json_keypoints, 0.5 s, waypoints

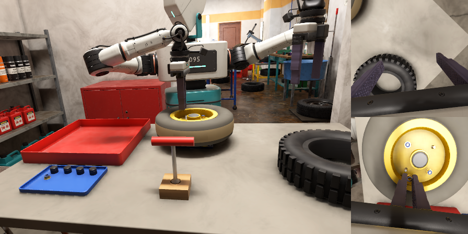R 343 -83 985, 0 0 -100, 95 -30 0, 12. L 463 317 1078, 0 0 -100, -53 85 0, 128. Base. Camera 1179 -169 1197, -95 6 -29, 8 99 -6
{"right": {"points": [343.0, -83.1, 1104.8, 327.4, -78.4, 984.9, 358.0, -88.1, 984.8]}, "left": {"points": [462.8, 316.1, 1197.6, 423.9, 379.6, 1078.0, 501.6, 253.7, 1077.3]}, "base": [0.0, 0.0, 0.000]}

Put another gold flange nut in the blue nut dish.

{"right": {"points": [403.4, -188.8, 1117.9, 394.3, -178.0, 997.9, 412.2, -199.7, 997.9]}, "left": {"points": [462.7, 315.7, 1197.9, 423.8, 379.3, 1078.2, 501.5, 253.3, 1077.5]}, "base": [-0.1, 0.0, 0.000]}
